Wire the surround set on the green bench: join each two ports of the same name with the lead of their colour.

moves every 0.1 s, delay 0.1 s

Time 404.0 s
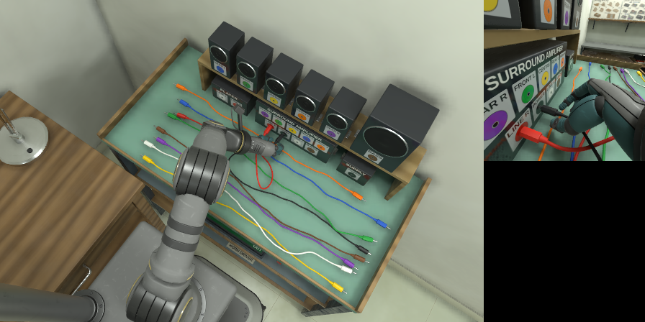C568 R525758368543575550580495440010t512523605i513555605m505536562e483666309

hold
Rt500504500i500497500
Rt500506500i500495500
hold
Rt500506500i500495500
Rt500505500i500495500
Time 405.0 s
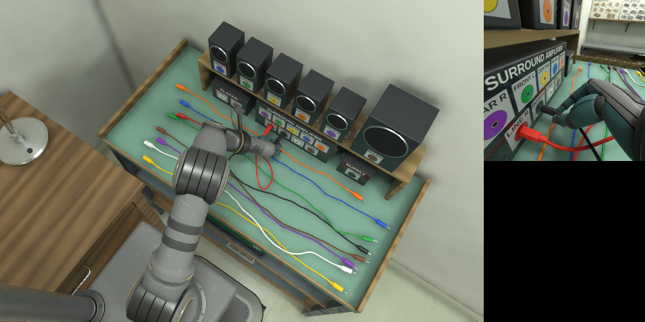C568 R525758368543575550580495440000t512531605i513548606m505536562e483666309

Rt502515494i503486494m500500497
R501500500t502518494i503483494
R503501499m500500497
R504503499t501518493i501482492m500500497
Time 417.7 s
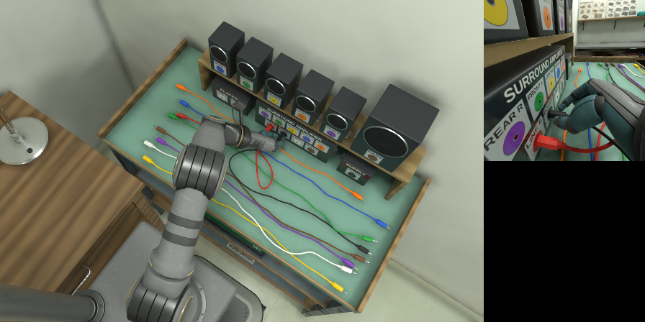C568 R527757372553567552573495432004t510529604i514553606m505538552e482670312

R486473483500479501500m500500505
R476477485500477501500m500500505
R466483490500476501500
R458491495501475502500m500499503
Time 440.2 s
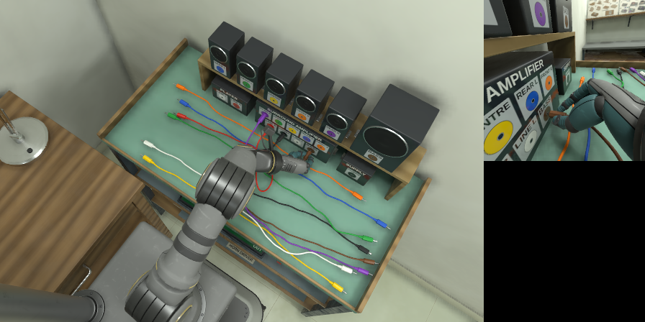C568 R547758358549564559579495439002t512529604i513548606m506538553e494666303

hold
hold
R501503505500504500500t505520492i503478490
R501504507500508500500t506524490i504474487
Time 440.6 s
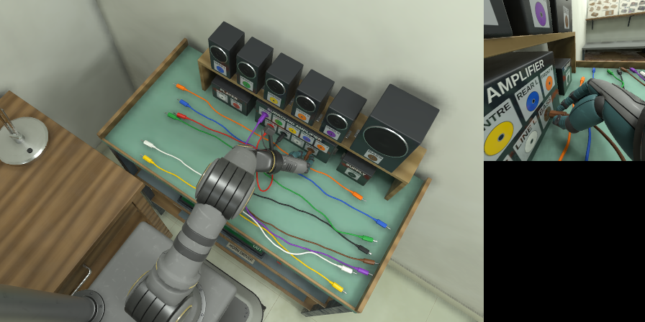C568 R547758358549564559579495439001t512529604i515548606m506538553e494666303

R502504509500512500500t506524489
R502503511500514500500t506525489
R503502511500513500500
R503502511500511500500
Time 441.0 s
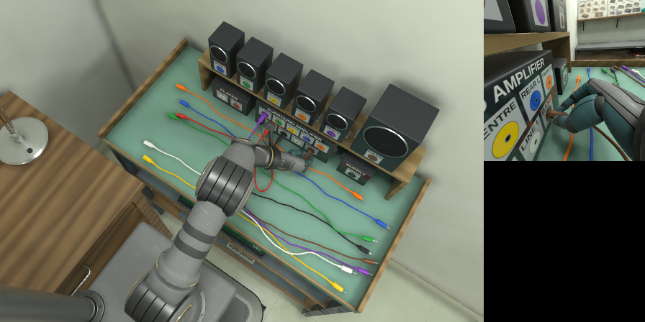C568 R547759359555564553572495431000t511530604i513548606m506538553e493669306

R503501511500509501500
R504501511500507501500t508522490
hold
Rt506521491i506472486
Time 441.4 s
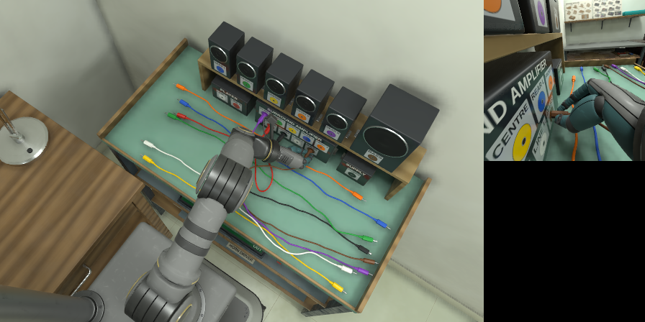C568 R547759360561564546564495423000t509532603i513550606m506538553e493672308

R504502508501501500500
hold
hold
hold
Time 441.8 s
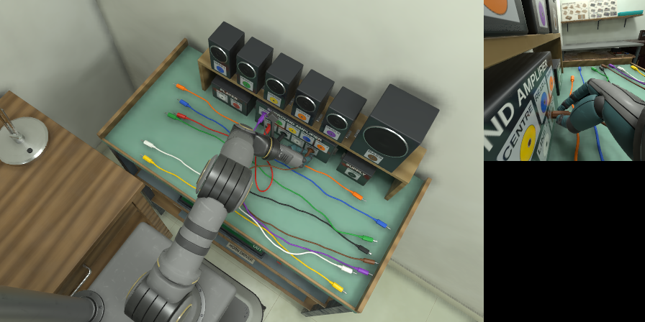C568 R547758361562564545562495421000t508533602i513550606m506538553e493673309

R502502504
R501501501
R500500499
R499499497
hold
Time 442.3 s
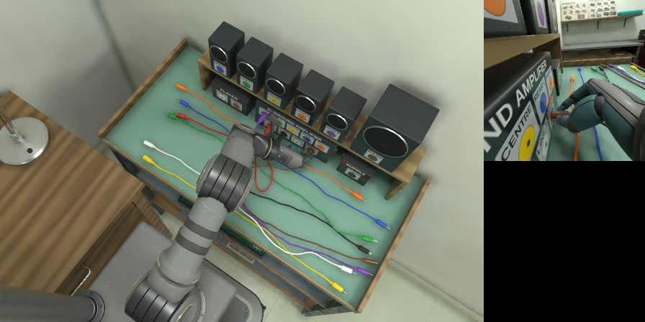C568 R547758360562564545562496422000t508533603i513550606m506538553e493673308

hold
Rt506522490
Rt505516494i504480491m500500499
Rt504509497i502487495
hold
Rt503508498i502490497
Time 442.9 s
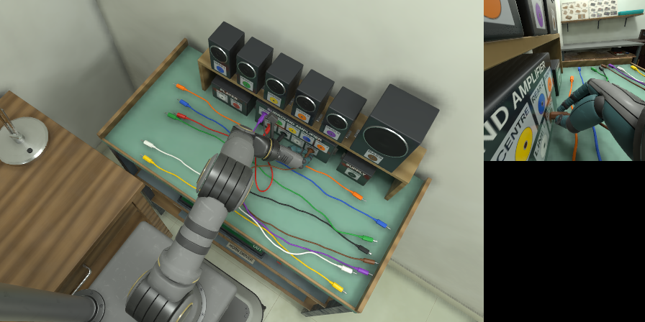C568 R547758360562564546562496422000t509531603i513549606m506538552e493672308

R500499500t501503499i501496499
R501499500500499500500t500501500i500500499
R502498500500493500500t500499500i499501500
R502498499500487500500t500498500i499501500
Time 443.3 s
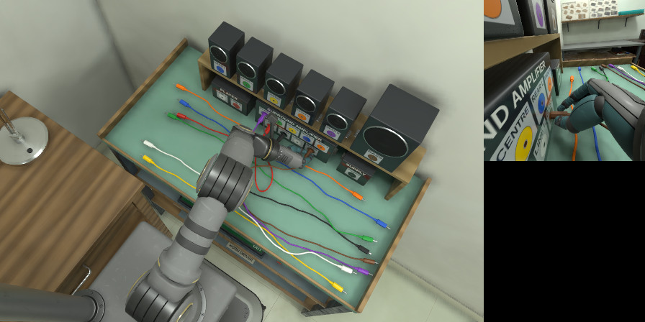C568 R547758360562564546562496422001t508531603i513551606m506538552e493672308

R501497497500486500500t501498500i500501500
R500494495500487500500t501494500i500505499m500500502
R498489493498487500500t503492501i500507499m500500503
R496483490495485499500i500506499m500499507
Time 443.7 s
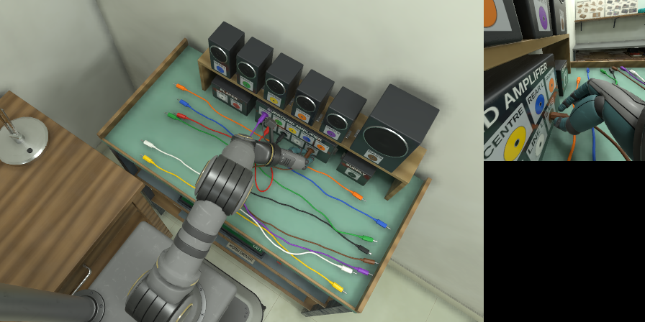C568 R547757359554564554573495432006t509527604i513554606m506538553e493668305

R494478488490484497500t503496501i500503500m500499504
R494476485486484495500m500499506
R497479483482484494500i500499500
R502483481481484493500t501500500m500499503
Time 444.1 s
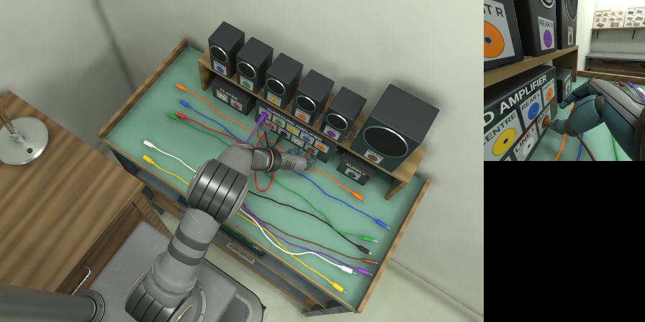C568 R545750356547568556583486447014t512521605i513559606m506537559e491660300

R508488479480485493500m500500502
R513492478480485493500
R516495477480485493500
R518497476480485493500
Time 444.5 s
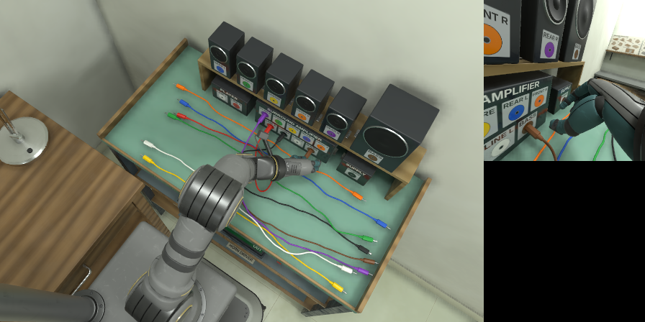C568 R547747349544576548589470466013t512521605i513558605m506536562e488655295

R519498476480484493500
R521498475480485493500
R521499475480485493500
R520500475480485493500
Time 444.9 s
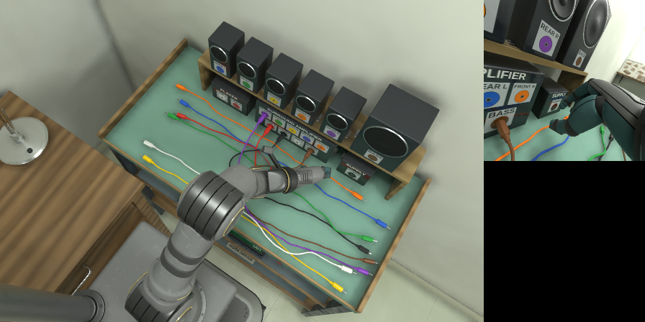C568 R553746341543582537590458490013t513521605i513558605m506536562e489652292

R520500476480484494500
R520501476480484494500
R520501475480484493500
R520501475480485493500
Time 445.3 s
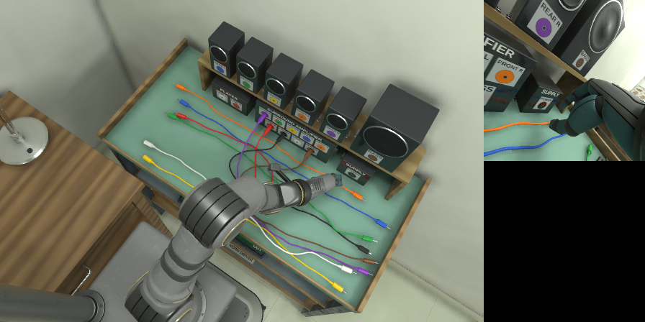C568 R559747333543586526587452515013t513521605i513558605m506536562e490651288

R520501476480485493500
R520502476481485493500
R520503476481484493500
R520504476480484494500
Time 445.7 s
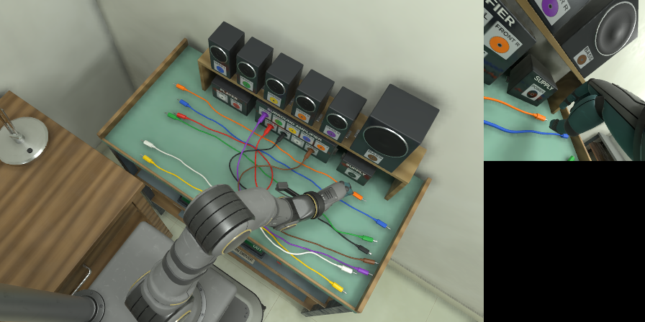C568 R566747325547587515578452540013t513521605i513558605m506536562e492650285

R520505476480484494500
R520505475480485494500
R519506476480484493500
R519506475481484493500
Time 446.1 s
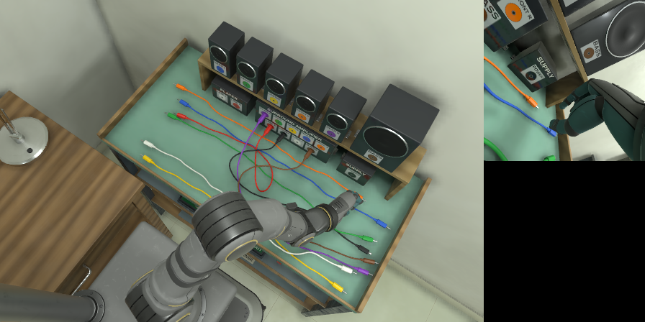C568 R572749317551586504566458562013t513521605i513558605m506536562e495651283

R519507476481484493500
R519507476480485494500
R518508477480485494500
R517509478480484494500
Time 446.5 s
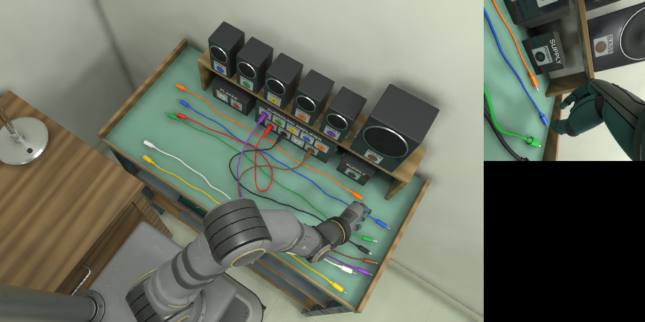C568 R578751309557582495551469581013t513521605i513558605m506536562e499653281

R514513481480484493500
R511517485481484493500e514511499
R507521491483486494500
R504524496485488495500
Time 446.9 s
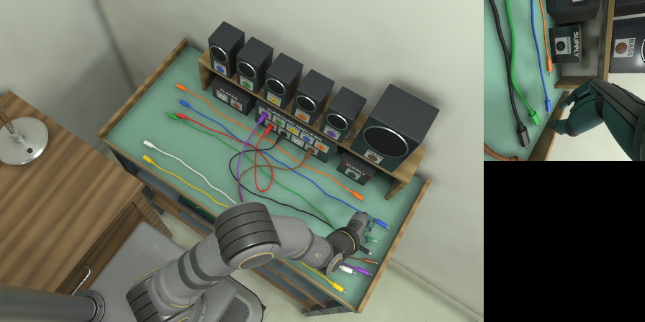C568 R583755303565576489534485593013t513521605i513558605m506536562e502655281

R501523499490492497500
R500520501494495498500
R500513500
hold
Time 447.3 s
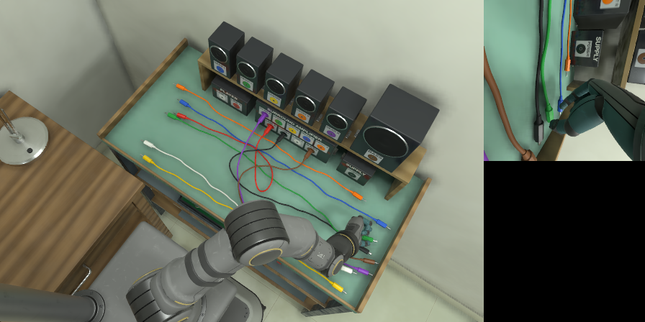C568 R583762302568572487525495597013t513521605i513558605m506536562e506660283

hold
hold
R500500500
hold
hold
hold
R500500501
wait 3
R500502500500499500500
